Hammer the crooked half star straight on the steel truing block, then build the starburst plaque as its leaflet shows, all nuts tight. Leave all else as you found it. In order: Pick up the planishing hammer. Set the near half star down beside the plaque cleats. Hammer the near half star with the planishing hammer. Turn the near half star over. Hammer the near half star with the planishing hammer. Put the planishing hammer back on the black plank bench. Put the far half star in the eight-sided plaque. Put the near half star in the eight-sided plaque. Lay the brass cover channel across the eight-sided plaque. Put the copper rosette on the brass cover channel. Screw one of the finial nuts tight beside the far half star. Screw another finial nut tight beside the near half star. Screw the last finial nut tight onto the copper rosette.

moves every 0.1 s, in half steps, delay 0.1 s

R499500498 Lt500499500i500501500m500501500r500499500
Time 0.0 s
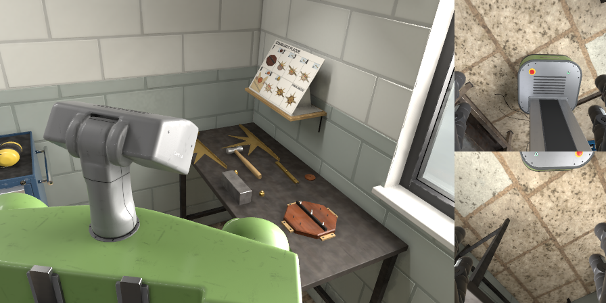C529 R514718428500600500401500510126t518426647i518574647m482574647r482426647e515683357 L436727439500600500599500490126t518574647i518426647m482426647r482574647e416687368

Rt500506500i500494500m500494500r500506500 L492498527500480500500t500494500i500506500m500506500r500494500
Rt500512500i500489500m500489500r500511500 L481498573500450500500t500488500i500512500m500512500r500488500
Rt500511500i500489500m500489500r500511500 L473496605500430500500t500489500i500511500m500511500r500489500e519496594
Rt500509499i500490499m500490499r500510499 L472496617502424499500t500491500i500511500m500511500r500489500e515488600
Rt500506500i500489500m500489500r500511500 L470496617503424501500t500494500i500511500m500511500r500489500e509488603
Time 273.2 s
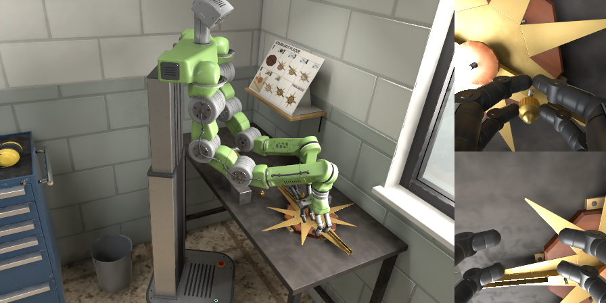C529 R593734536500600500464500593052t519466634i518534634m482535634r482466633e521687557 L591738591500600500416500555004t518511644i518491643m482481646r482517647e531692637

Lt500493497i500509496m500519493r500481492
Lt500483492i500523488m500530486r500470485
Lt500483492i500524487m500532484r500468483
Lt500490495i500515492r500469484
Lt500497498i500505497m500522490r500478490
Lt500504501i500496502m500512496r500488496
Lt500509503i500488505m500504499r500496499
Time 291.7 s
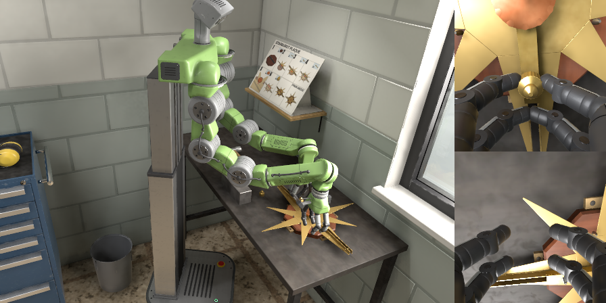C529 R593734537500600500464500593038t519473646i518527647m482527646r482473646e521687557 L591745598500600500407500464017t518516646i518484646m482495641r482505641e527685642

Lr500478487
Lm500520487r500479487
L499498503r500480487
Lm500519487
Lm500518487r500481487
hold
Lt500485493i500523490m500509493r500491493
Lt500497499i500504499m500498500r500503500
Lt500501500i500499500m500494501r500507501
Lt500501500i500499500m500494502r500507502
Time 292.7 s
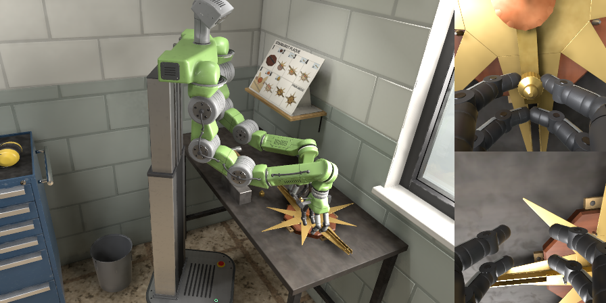C529 R593734537500600500464500593038t519473646i518527647m482527646r482473646e521687557 L591745598500600500407500464019t518517646i518483646m482493640r482507640e528685642

Lt500501500i500499500m500495501
Lt500502500i500498500
Lt500505500i500495500m500492502r500507502
Lt500506500i500495500m500490504r500510503
Lt500503500m500490504r500510503
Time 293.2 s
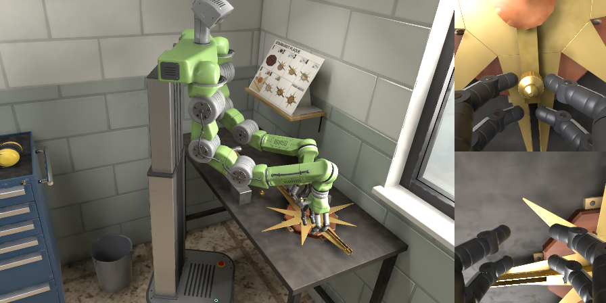C529 R593734537500600500464500593038t519473646i518527647m482527646r482473646e521687557 L591745598500600500407500464026t518521646i518480646m482486642r482514642e528685642

Lr500507503
Lm500496502
Lm500498501
L494498502500482500500
L487498501500438500500
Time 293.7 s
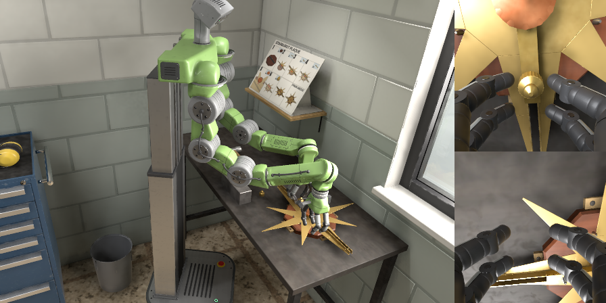C529 R593734537500600500464500593038t519473646i518527647m482527646r482473646e521687557 L591745598500600500407500464032t518524646i518476646m482476646r482525646e528685642

L484498498500400500500
L484500494500384500500r500499500
L489500489500380500500
L494498485500382500500
L497498484500382500500
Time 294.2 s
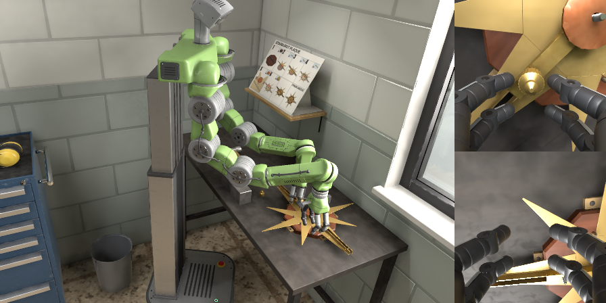C529 R593734537500600500464500593038t519473646i518527647m482527646r482473646e521687557 L588745596500600500463500407032t518524646i518476646m482476646r482524646e526688642

L499500483500382500500
L503498486500382500500
L507496486499382498500
L511498489499380498500
L512500493498380501500
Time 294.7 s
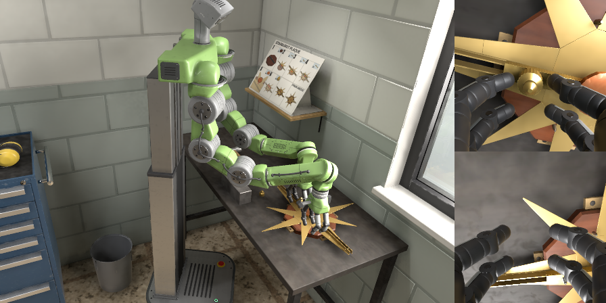C529 R593734537500600500464500593038t519473646i518527647m482527646r482473646e521687557 L589745592500600500564500423032t518524646i518476646m482476646r482524646e528690638

L515498496498382501500
L517498499500382500500
L516498502500382500500
L514498507500380500500
L513498510499382498500
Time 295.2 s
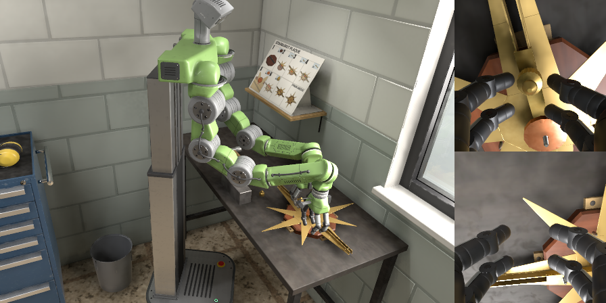C529 R593734537500600500464500593038t519473646i518527647m482527646r482473646e521687557 L594745590500600500596500530032t518524646i518476646m482476646r482524646e532689636

L513498514499382498500
L509498516500382500500
L505498517500382500500
L503498518500382500500
L500498520500380500500
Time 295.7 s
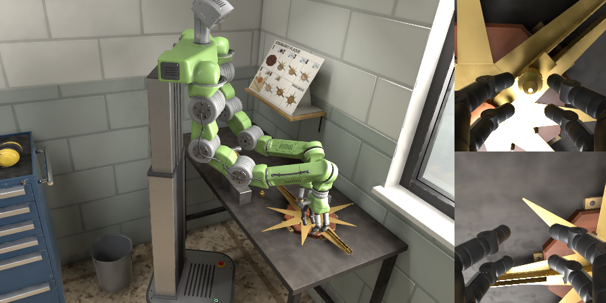C529 R593734537500600500464500593038t519473646i518527647m482527646r482473646e521687557 L597745594500600500519500598032t518524646i518476646m482476646r482524646e534691637

L495498519500382500500
L491500519500382500500
L488500518499382498500
L485500515500382500500
L483498512498380501500
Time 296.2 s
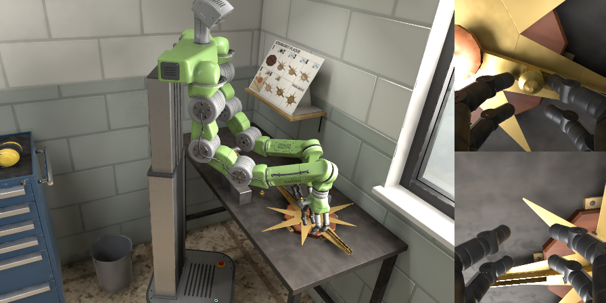C529 R593734537500600500464500593038t519473646i518527647m482527646r482473646e521687557 L595745598500600500423500564032t518524646i518476646m482476646r482524646e532693640

L482498508498382501500
L483500505500400500500
L490498502500444500500
L496498500500482500500
L498500501
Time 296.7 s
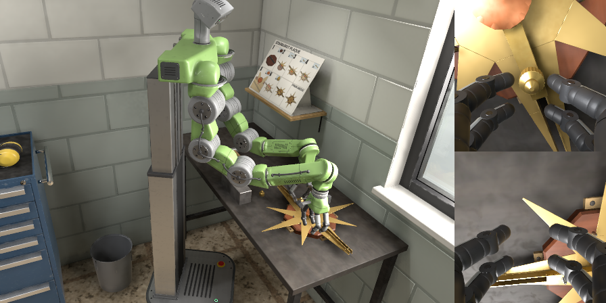C529 R593734537500600500464500593038t519473646i518527647m482527646r482473646e521687557 L592745599500600500400500491032t518524646i518476646m482476646r482524646e529696641

hold
Lt500497500i500504500m500504500r500496500
Lt500491500i500510500m500510500r500491500
Lt500499500i500504499m500503499r500497499
Lt500491497i500514495m500514495r500486495
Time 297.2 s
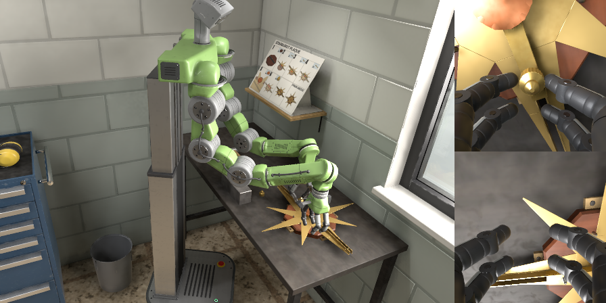C529 R593734537500600500464500593038t519473646i518527647m482527646r482473646e521687557 L592745599500600500400500490022t518520646i518481647m482481646r482519646e529696641

Lt500482492i500525488m500525488r500475488
Lt500475488i500534481m500532482r500468482
Lm500522488r500478488
Lt500474488i500535481m500522488r500478488
L501496502500518500500
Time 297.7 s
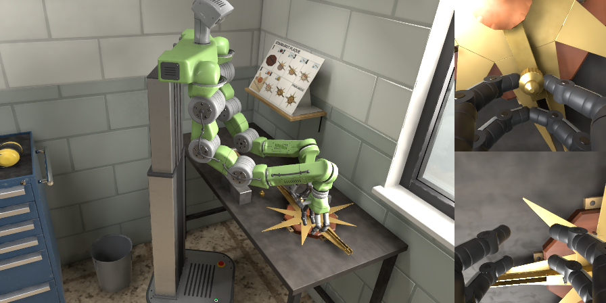C529 R593734537500600500464500593038t519473646i518527647m482527646r482473646e521687557 L592745599500600500400500491018t518518645i518484645m482495641r482505641e529696641

L507496501500562500500
L513498499500600500500t500475488
L515498496499616498500
L514496492499618498500
L511496491500618500500
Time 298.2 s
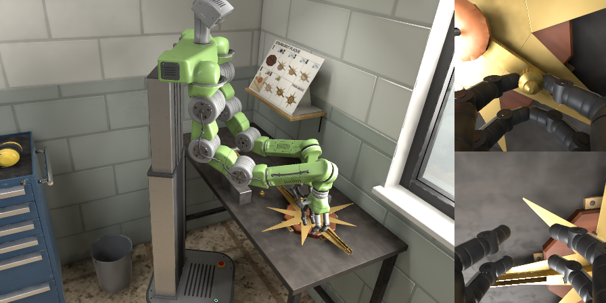C529 R593734537500600500464500593038t519473646i518527647m482527646r482473646e521687557 L595745598500600500413500549018t518517645i518484645m482495641r482505641e531694640

L510498487500620500500
L504498485500618500500
L500496485500618500500
L497498484500620500500
L494498485500620500500
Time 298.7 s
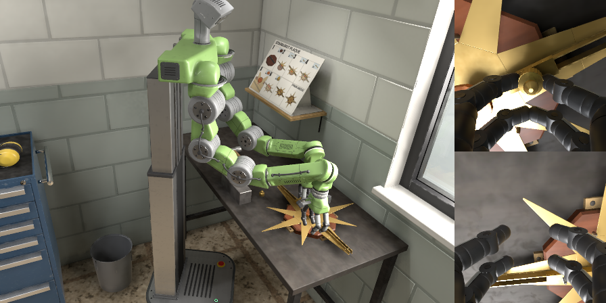C529 R593734537500600500464500593038t519473646i518527647m482527646r482473646e521687557 L597745594500600500512500599018t518517645i518483646m482495641r482505641e534691638

L490496487499618498500
L487498490499618498500
L483498492500620500500
L482498494500620500500
L482498499500618500500
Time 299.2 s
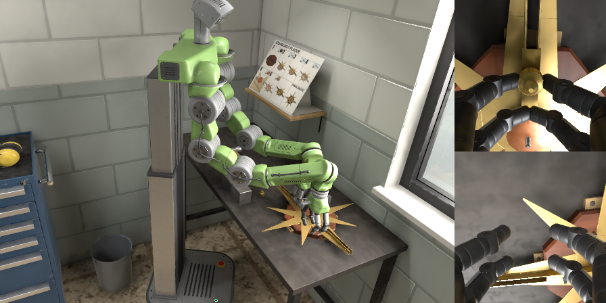C529 R593734537500600500464500593038t519473646i518527647m482527646r482473646e521687557 L594745590500600500593500536018t518517645i518483646m482495641r482505641e532690636

L482498503500618500500
L481498506500620500500
L482498510500618500500
L486498513499618498500
L487498516499620498500
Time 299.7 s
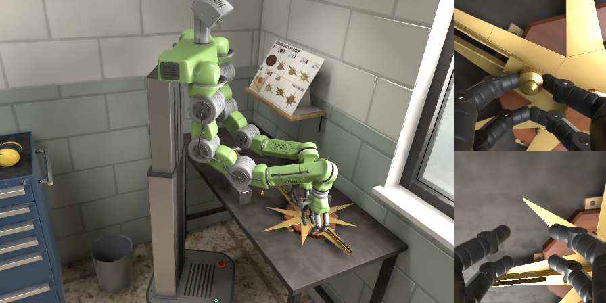C529 R593734537500600500464500593038t519473646i518527647m482527646r482473646e521687557 L590745591500600500583500444018t518517645i518483646m482495641r482505641e529690638

L491498519502620499500t500476489i500536480
L495498519502618499500
L498498520500620500500
L502498521500620500500
L506498519500620500500
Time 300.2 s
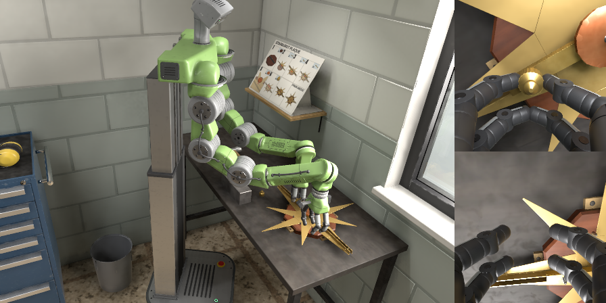C529 R593734537500600500464500593038t519473646i518527647m482527646r482473646e521687557 L588745595500600500479500402018t518517646i518484646m482495641r482505641e526689641

L509498516500618500500
L513498514500618500500
L511498511500600500500
L507498506500558500500
hold
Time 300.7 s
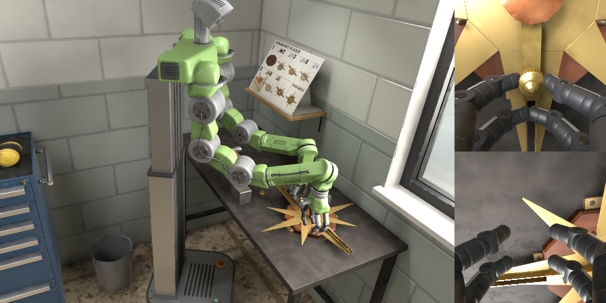C529 R593734537500600500464500593038t519473646i518527647m482527646r482473646e521687557 L591745599500600500410500457018t518518646i518484646m482495641r482505641e527686642

hold
Lt500478490i500531484m500519489r500481489
Lt500491497i500514495m500508496r500492496
Lt500501500i500500501m500500501r500500501
Lt500501500i500499500m500499500r500501500
Lt500501500i500499500m500499500r500501500
Lt500501499i500498499m500499499r500502499
Lt500504499i500496499m500495500r500505500
Lt500505500i500495500m500489503r500511503
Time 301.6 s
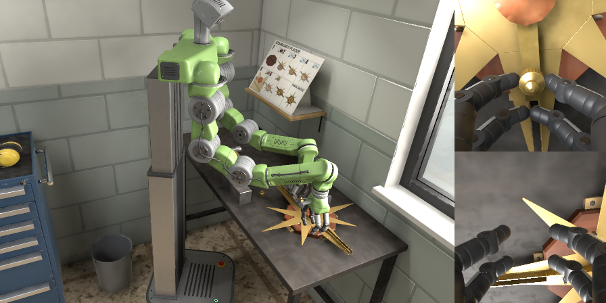C529 R593734537500600500464500593038t519473646i518527647m482527646r482473646e521687557 L591745599500600500406500465023t518521646i518482646m482492642r482507642e527685642

Lt500503501m500488504r500512504
Lt500500501m500490503r500510503
Lm500494502r500507502
Lm500496501
L496498502499498498500
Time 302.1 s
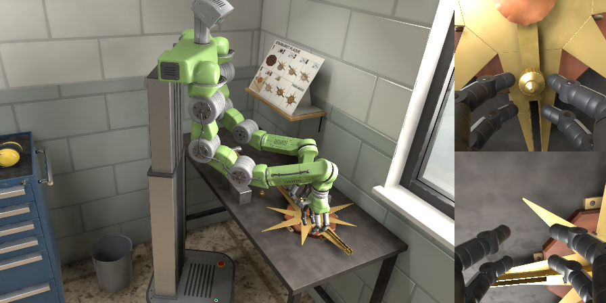C529 R593734537500600500464500593038t519473646i518527647m482527646r482473646e521687557 L591745599500600500406500465031t518524647i518477646m482479646r482521646e527685642

L493498499499462498500
L487498495500416500500m500499500r500501500
L485500491500388500500
L486498488500382500500
L492498486500380500500
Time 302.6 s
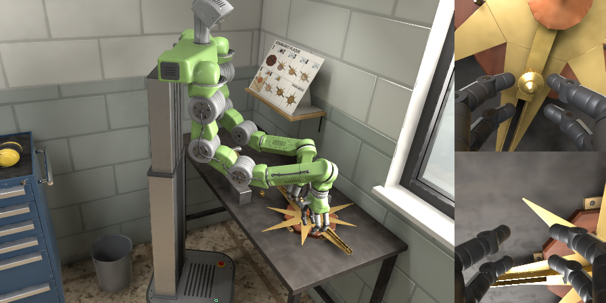C529 R593734537500600500464500593038t519473646i518527647m482527646r482473646e521687557 L589745597500600500435500424031t518524647i518477646m482476647r482524646e526687642

L495498483498380501500
L497500484500382500500
L502498484500382500500
L505498487499380498500
L510498487499380498500
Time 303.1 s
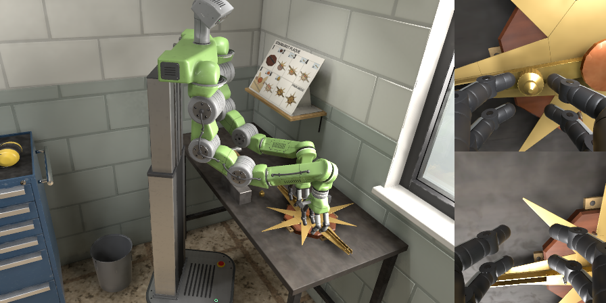C529 R593734537500600500464500593038t519473646i518527647m482527646r482473646e521687557 L588745593500600500535500406031t518524647i518477646m482476647r482524646e527689639

L511498491500382500500
L514498492500382500500
L514498498500382500500
L515498500499382498500
L515498504499380498500
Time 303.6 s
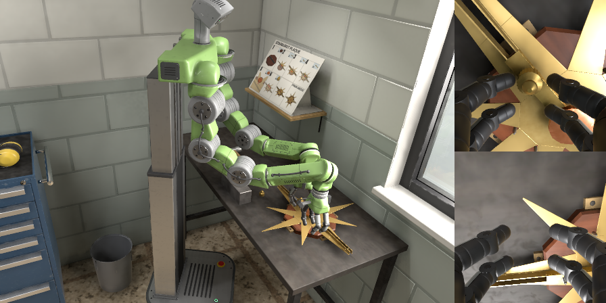C529 R593734537500600500464500593038t519473646i518527647m482527646r482473646e521687557 L592745590500600500599500487031t518524647i518477646m482476647r482524646e531689637

L515498509497380499500
L514498512498382501500
L511500515500382500500
L510498518500382500500
L504498520500380500500
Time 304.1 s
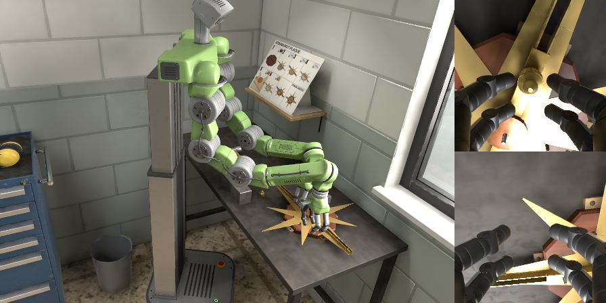C529 R593734537500600500464500593038t519473646i518527647m482527646r482473646e521687557 L596745592500600500559500581031t518524647i518477646m482476647r482524646e533690637

L500498520500382500500
L497498519500382500500
L493500518500382500500
L490498517500382500500
L486500517500382500500
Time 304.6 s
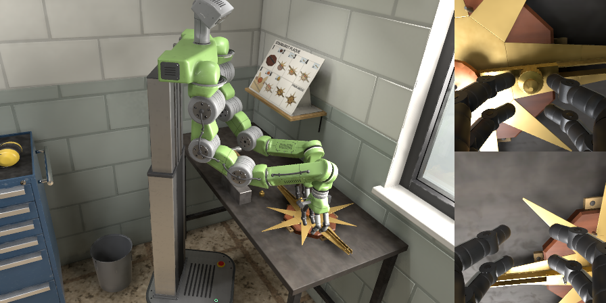C529 R593734537500600500464500593038t519473646i518527647m482527646r482473646e521687557 L597745596500600500456500590031t518524647i518477646m482476647r482524646e533692639

L484498513500380500500
L482498510500380500500
L481498506500384500500
L486500504500420500500
L492500501500466500500
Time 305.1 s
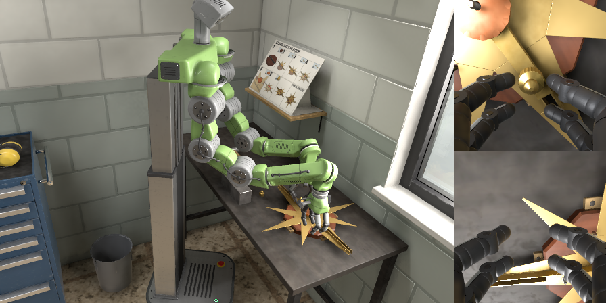C529 R593734537500600500464500593038t519473646i518527647m482527646r482473646e521687557 L593745599500600500400500505031t518524647i518477646m482476647r482524646e529696641

hold
hold
L499498503t500498500i500501500m500501500r500499500
Lt500495500i500506500m500507500r500493500
Lt500495500i500509500m500510500r500490500
Lt500495500i500504500m500505500r500495500
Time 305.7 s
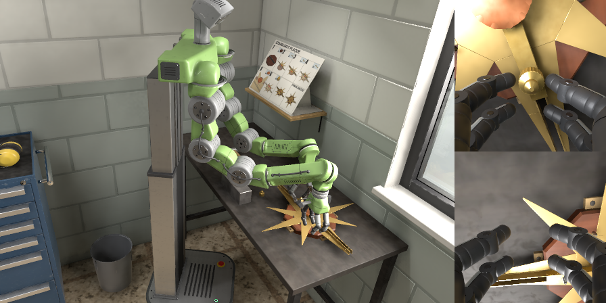C529 R593734537500600500464500593038t519473646i518527647m482527646r482473646e521687557 L592745599500600500400500490027t518522647i518478646m482478647r482522647e529696641

Lt500499500i500499500m500505500r500495500
Lt500491497i500512496m500510496r500490496
Lt500481492i500527488m500524488r500476488
Lt500473486i500537479m500532480r500468480
Li500535480m500524485r500476485
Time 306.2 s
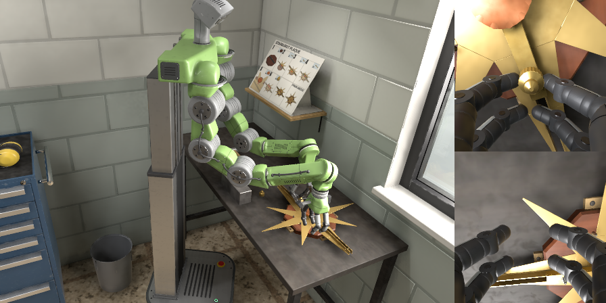C529 R593734537500600500464500593038t519473646i518527647m482527646r482473646e521687557 L592745599500600500400500490020t518518647i518482646m482490644r482510644e529696641

Lt500473487i500536480
L498498501499502498500
L504498500499538498500m500524486
L511498500500584500500
L516498497500612500500
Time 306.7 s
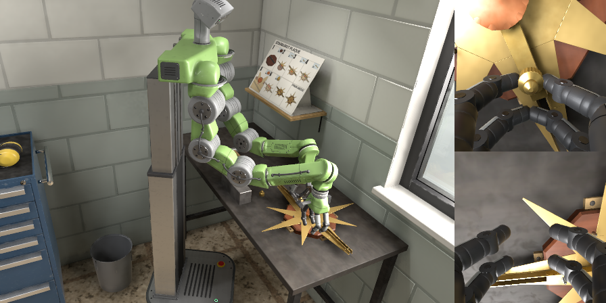C529 R593734537500600500464500593038t519473646i518527647m482527646r482473646e521687557 L592745599500600500400500493018t518517646i518483646m482495642r482505642e529696641

L515498494500618500500t500475488i500535481m500522487r500477487
L513498490500620500500
L510498487500618500500r500478487
L507498486500618500500t500476488i500534482m500521487
L502498484499620498500t500476489m500521488r500479488
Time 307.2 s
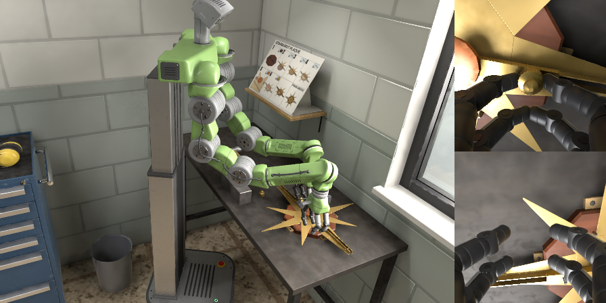C529 R593734537500600500464500593038t519473646i518527647m482527646r482473646e521687557 L596745597500600500449500586018t518517646i518483646m482495642r482505642e533692639

L497498484499618498500i500533483
L496498485500620500500
L492498486500620500500
L488498488500620500500
L485498491500618500500t500477490m500520489r500480489
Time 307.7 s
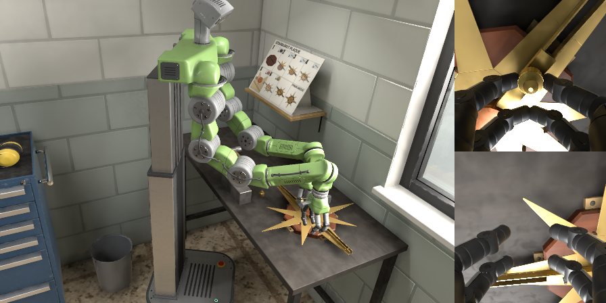C529 R593734537500600500464500593038t519473646i518527647m482527646r482473646e521687557 L597745592500600500543500590018t518517646i518483646m482495642r482505642e533690637

L482498494500618500500
L481498497500618500500t500478490i500532484m500519489r500481489
L481498502500620500500t500479490i500531485m500518490r500482490
L481498506500618500500i500530485m500517490r500483490
L482498510500620500500t500480491i500529486m500517491r500483491
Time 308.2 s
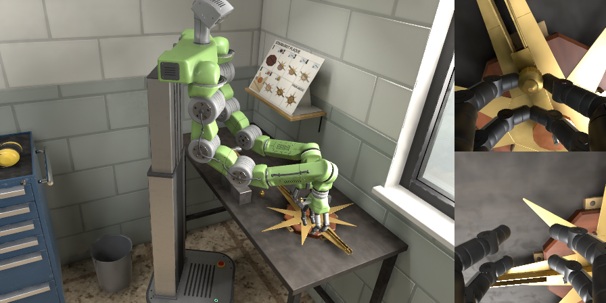C529 R593734537500600500464500593038t519473646i518527647m482527646r482473646e521687557 L593745590500600500600500506018t518517646i518483646m482495642r482505642e531689637

L484498513500620500500
L487498514499620498500
L490498517499618498500m500516491r500484491
L493498520500618500500
L498498520500618500500t500481492i500528487
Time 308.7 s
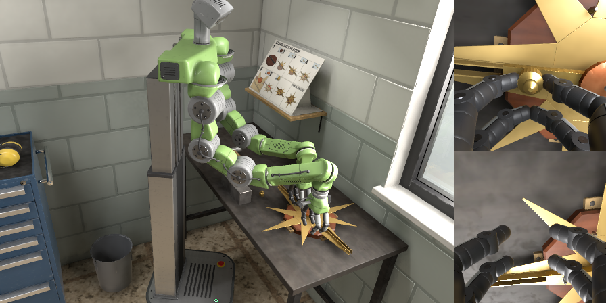C529 R593734537500600500464500593038t519473646i518527647m482527646r482473646e521687557 L588745592500600500543500410018t518517646i518483646m482495643r482505643e527690640

L501498522500620500500r500484492
L504498520500620500500
L508498518500618500500
L511498515499618498500i500527487m500515492r500485492
L514498513499616498500
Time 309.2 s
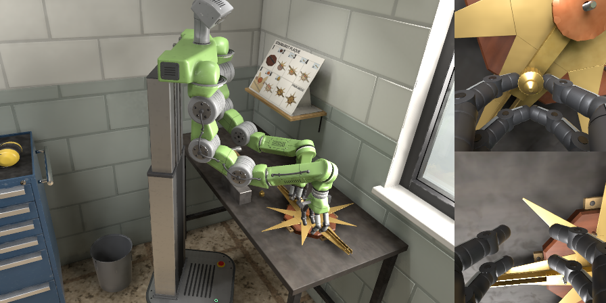C529 R593734537500600500464500593038t519473646i518527647m482527646r482473646e521687557 L589745597500600500441500419019t518517647i518483646m482495643r482505643e526687642

L510498509500580500500
L504498505500534500500
hold
Lt501481492i499526488m500514493r500486493
Lt501484493i499523490m500512494r500488494
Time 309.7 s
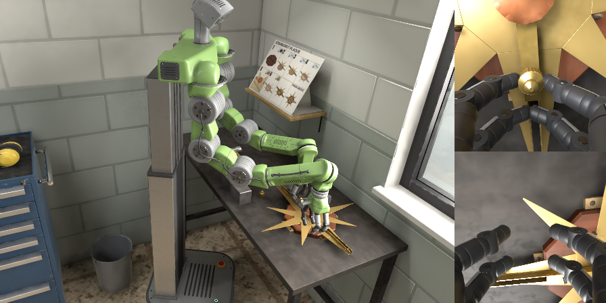C529 R593734537500600500464500593038t519473646i518527647m482527646r482473646e521687557 L591745599500600500406500465019t518518647i518483646m482495643r482505643e527686642

Lt500493498i500510497m500505498r500495498
Lt499500500i500499500m500500499r500501500
Lt499501500m500499500
Lt500501500i500498500m500499500r500501500
Lt500501500i500498500m500498500r500502500
Lt500504499i500496500m500495500r500505500
Lt501506499i500495500m500488502r500512502
Lt501504500i500497500m500487503r500513503
Lt501500500i500498500m500490503
